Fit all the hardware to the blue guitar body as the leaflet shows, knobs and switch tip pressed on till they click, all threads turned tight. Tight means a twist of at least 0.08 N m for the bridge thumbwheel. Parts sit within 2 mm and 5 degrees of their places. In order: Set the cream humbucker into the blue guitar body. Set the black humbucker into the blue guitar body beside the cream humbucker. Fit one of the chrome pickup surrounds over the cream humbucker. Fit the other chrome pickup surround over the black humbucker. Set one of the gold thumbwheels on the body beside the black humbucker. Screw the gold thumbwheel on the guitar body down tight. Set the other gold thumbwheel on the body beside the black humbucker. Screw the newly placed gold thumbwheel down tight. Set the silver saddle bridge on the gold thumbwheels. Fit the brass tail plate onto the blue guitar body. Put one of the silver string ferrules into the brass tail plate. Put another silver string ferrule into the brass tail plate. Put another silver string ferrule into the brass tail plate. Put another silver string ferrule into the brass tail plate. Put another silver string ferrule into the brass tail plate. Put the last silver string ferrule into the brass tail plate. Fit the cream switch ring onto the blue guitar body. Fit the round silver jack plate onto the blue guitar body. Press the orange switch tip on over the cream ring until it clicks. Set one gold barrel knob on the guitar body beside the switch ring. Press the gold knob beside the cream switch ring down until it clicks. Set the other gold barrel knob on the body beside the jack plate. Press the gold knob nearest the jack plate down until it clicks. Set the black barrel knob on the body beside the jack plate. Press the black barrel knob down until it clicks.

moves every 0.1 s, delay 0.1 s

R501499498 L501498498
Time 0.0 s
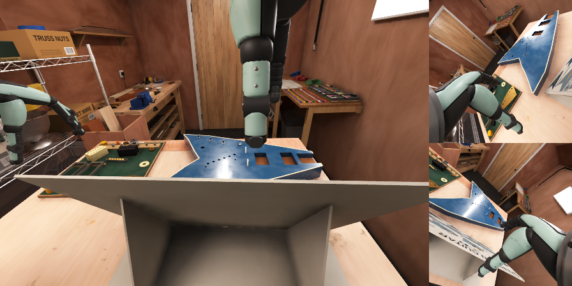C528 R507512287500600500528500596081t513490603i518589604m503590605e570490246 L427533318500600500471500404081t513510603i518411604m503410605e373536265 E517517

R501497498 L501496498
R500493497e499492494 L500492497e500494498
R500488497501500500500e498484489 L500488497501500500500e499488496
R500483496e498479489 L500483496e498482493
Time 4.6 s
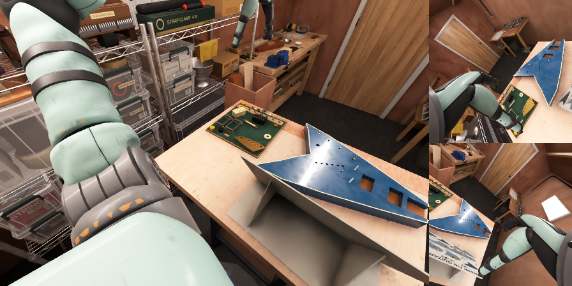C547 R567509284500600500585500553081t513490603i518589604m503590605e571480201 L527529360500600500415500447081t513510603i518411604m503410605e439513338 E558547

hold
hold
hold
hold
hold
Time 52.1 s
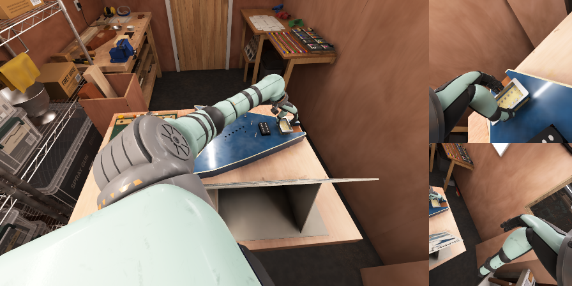C549 R569508281500600500587500550081t513490603i518589604m503590605e569479198 L572634393499600499400499491042t513488605i520434605m505434605e493590347 E560549

L500499497
hold
L499500498
L499500498
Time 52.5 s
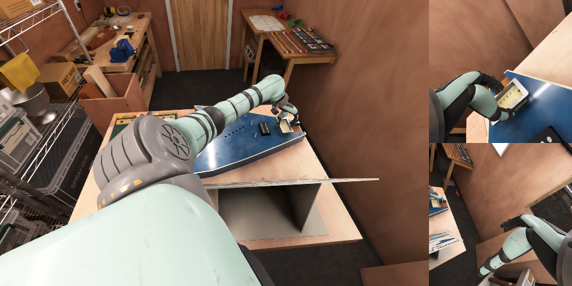C549 R569508281500600500587500550081t513490603i518589604m503590605e569479198 L572635393499600498400499491042t513488605i520434605m505434605e494590347 E560549

L500500498
L500500499
L500501499
L500502498
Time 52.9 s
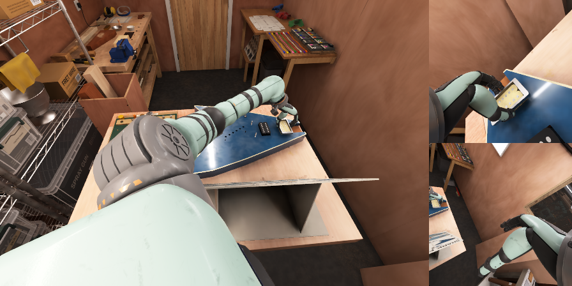C549 R569508281500600500587500550081t513490603i518589604m503590605e569479198 L572636393499600498400499491042t513488605i520434605m505434605e494591347 E560549

L499502498
L499502498
L499502498
L499501498
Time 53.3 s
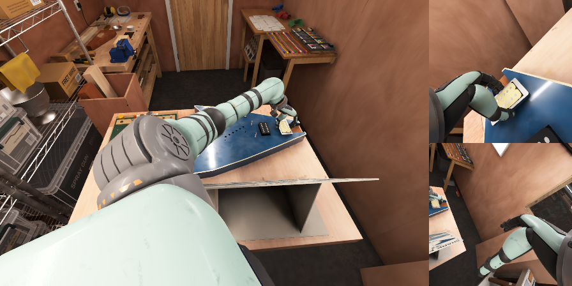C549 R569508281500600500587500550081t513490603i518589604m503590605e569479198 L572638393499600498400499491042t513488605i520434605m505434605e494591347 E560549

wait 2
L500499499t501488498i499505499m500506499
Lt501500500i500501500m500501500
Lt500501500i500499500m500499500
Lt500501500i500498500m500498500
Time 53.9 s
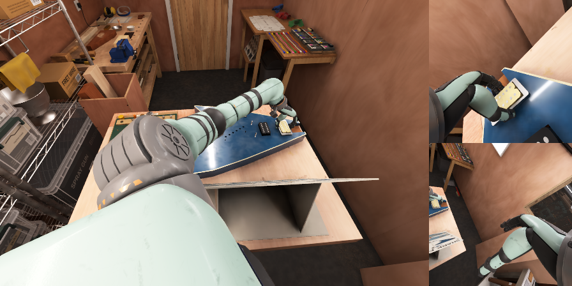C549 R569508281500600500587500550081t513490603i518589604m503590605e569479198 L572638393499600498400499491044t513491604i520434605m506434605e495591347 E560549

Lt500501500i500497500m500497500
Lt500502500i500496500m500496500
Lt500505500i500493500m500492500
Lt500503500i500493500m500492501
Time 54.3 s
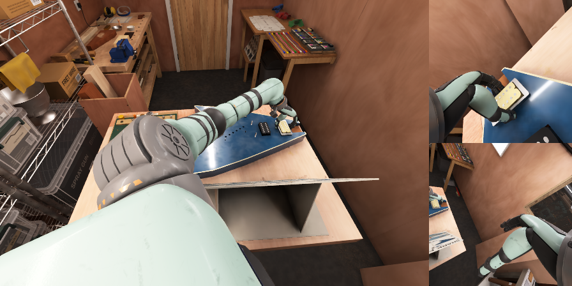C549 R569508281500600500587500550081t513490603i518589604m503590605e569479198 L572638393499600498400499491049t513492605i520431605m506432605e495591347 E560549

Li500496500m500492501
Li500499500m500497500
L499496498i500501500m500501500
L499493498t500499500m500503500
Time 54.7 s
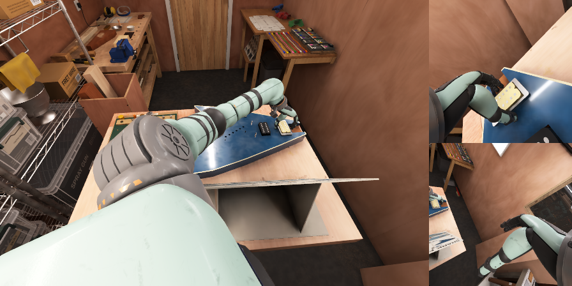C549 R569508281500600500587500550081t513490603i518589604m503590605e569479198 L572638393499600498400499491058t513495605i520426605m506424605e494591347 E560549

L499489498
L499485499
L493481498
L481478496
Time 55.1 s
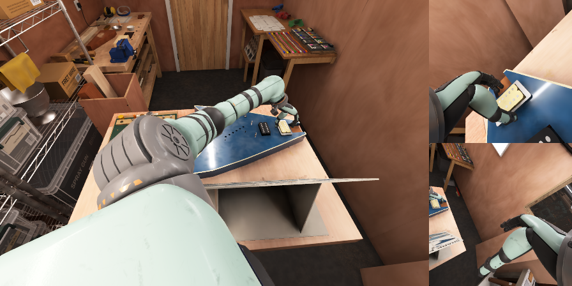C549 R569508281500600500587500550081t513490603i518589604m503590605e569479198 L572633393499600498400499491056t513495605i520427605m506427605e492590348 E560549

L467482495
L454489494
L447495494
L446498494
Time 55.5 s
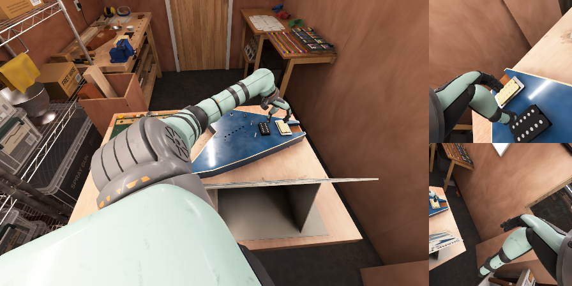C549 R569508281500600500587500550081t513490603i518589604m503590605e569479198 L556628391499600499400499491055t513494605i520427605m506427605e472592349 E560549

L446498493500499500500
L447498493e452500490
L446498493e454499487
L446498493e456496486
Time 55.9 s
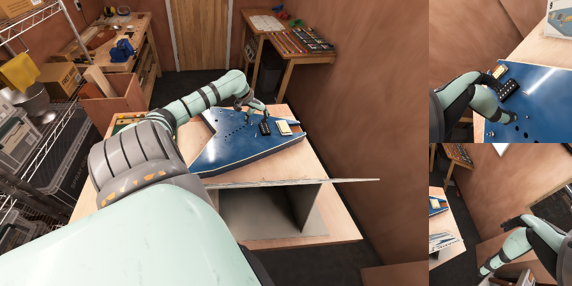C549 R569508281500600500587500550081t513490603i518589604m503590605e570479198 L533627389500600500400500490055t513494605i520427605m506427605e450592345 E560549

L446498494e457494484
L446498494e460494481
L446498494e462494479
L446499494e465494477
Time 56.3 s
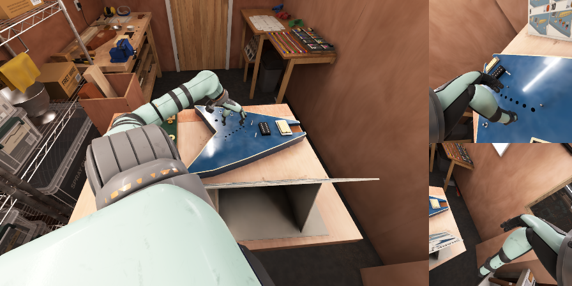C549 R569508281500600500587500550081t513490603i518589604m503590605e570479198 L510627387500600499400500490055t513494605i520427605m506427605e432590336 E560549

L446499493500499500500e467495475
L446499493e470495475
L445499494e473495475
L445499494e477495476
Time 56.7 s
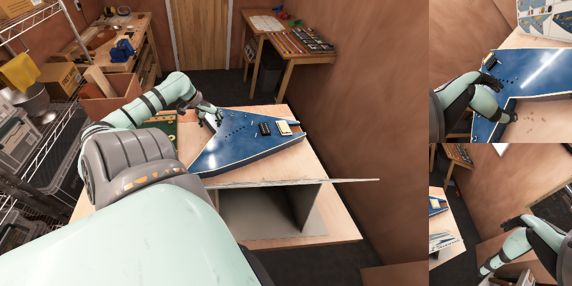C549 R569508281500600500587500550081t513490603i518589604m503590605e570479198 L487627384500600500401500490055t513494605i520427605m506427605e419588325 E560549

L446499494e479495476
L446500494500499501500e481494477
L446500494e484494479
L446499494
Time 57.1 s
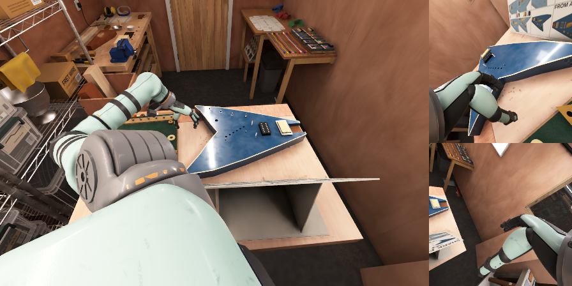C549 R569508281500600500587500550081t513490603i518589604m503590605e570479198 L464627382500600500401500489055t513494605i520427605m506427605e411585315 E560549

L447500494
L447500494
L447500493
L447500493500499500500
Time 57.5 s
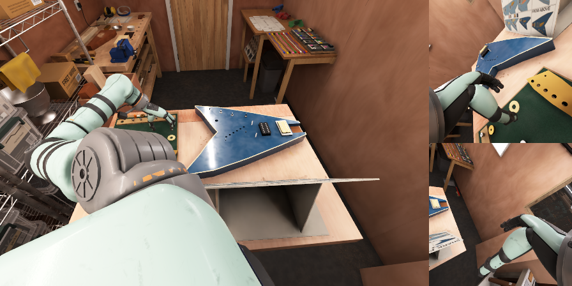C549 R569508281500600500587500550081t513490603i518589604m503590605e570479198 L440627380500600500401500489055t513494605i520427605m506427605e406582308 E560549

L447500494
L447500494
L449500494
L450500494
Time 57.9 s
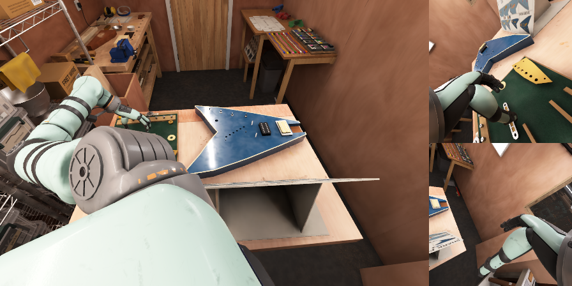C549 R569508281500600500587500550081t513490603i518589604m503590605e570479198 L417628377501600500401501488055t513494605i520427605m506427605e404578307 E560549

L453500495
L458502496e507499515
L468506497e510504517
L479512497500499501500e510505516
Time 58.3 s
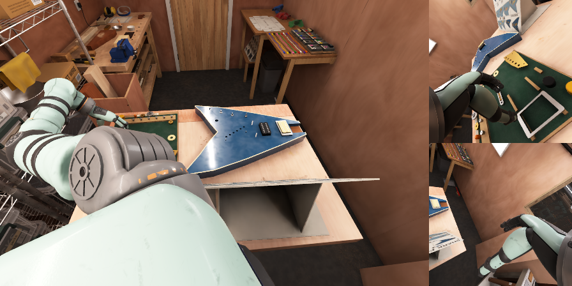C549 R569508281500600500587500550081t513490603i518589604m503590605e570479198 L397629375501600500401501488055t513494605i520427605m506427605e406577313 E560549

L489514498
L497512498
L500507499
L501502499
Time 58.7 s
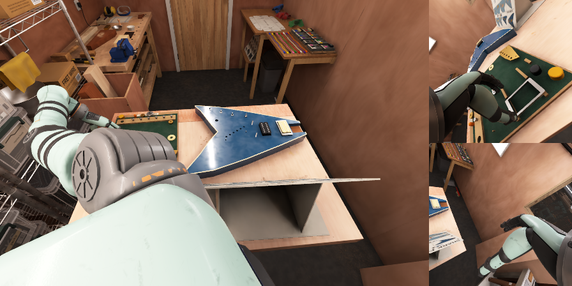C549 R569508281500600500587500550081t513490603i518589604m503590605e570479198 L392635375501600500401501487055t513494605i520427605m506427605e409579316 E560549

hold
hold
hold
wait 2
L503498500
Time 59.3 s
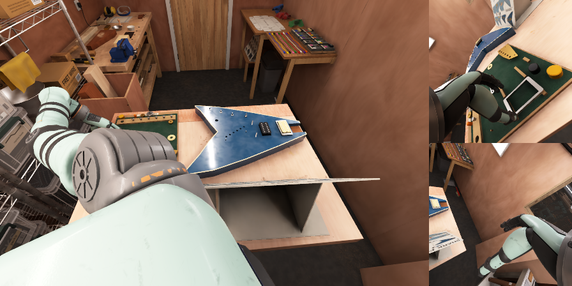C549 R569508281500600500587500550081t513490603i518589604m503590605e570479198 L392635375500600500401500487055t513494605i520427605m506427605e409579316 E560549

hold
hold
hold
L502504492
L504509486
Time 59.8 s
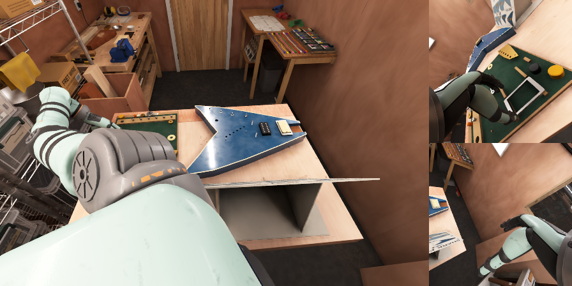C549 R569508281500600500587500550081t513490603i518589604m503590605e570479198 L393636375500600500401500487055t513494605i520427605m506427605e408580315 E560549

L504511485
L503511488
L502509493
L501508498
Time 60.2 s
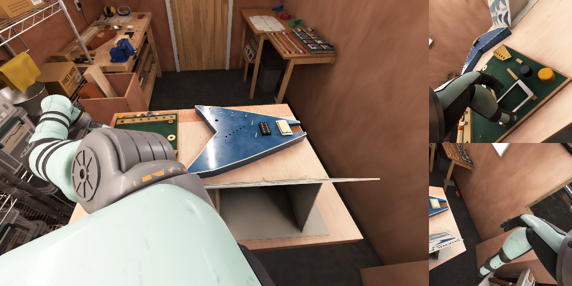C549 R569508281500600500587500550081t513490603i518589604m503590605e570479198 L394641370500600500401500487055t513494605i520427605m506427605e408584310 E560549

L501506500
L502503500500500501500
L501501499
hold
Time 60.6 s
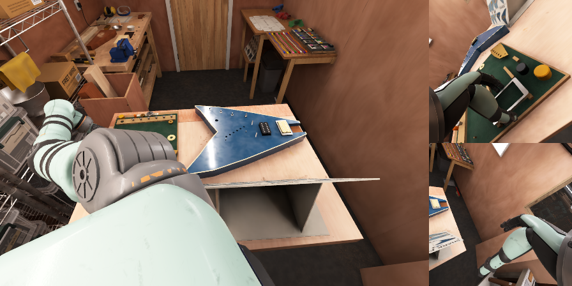C549 R569508281500600500587500550081t513490603i518589604m503590605e570479198 L394644369500600500401500487055t513494605i520427605m506427605e408585310 E560549

hold
hold
Lt500497500i500502500m500503500
Lt500495500i500505500m500505500
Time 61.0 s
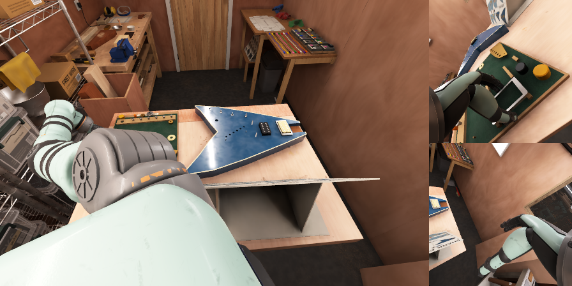C549 R569508281500600500587500550081t513490603i518589604m503590605e570479198 L393644369500600500401500487055t513494605i520427605m506427605e408585310 E560549

Lm500505500
Lt500496500i500505500m500505500
Lt500496500i500505500m500505500
Lt499500500i500505500m500505500
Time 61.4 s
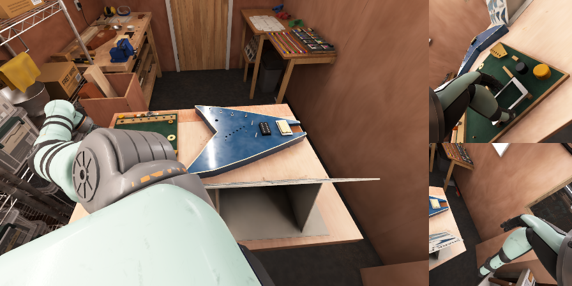C549 R569508281500600500587500550081t513490603i518589604m503590605e570479198 L393644369500600500401500487046t513490605i520432605m506432606e408585310 E560549

Lt500499500i500501500m500501500
Lt500490499i500503500m500504499
Lt501480497i499506499m500507498
Lt502476496i499509499m499510497
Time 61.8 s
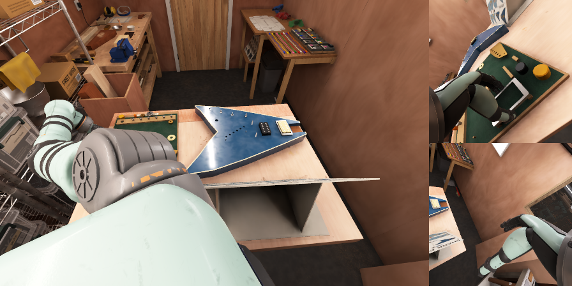C549 R569508281500600500587500550081t513490603i518589604m503590605e570479198 L393644369500600500401500487044t513490605i520434606m506434606e408585310 E560549

Lt502478496i499510498
Lt502477495i499512498m499513496
L502497499
L502495499m500512497
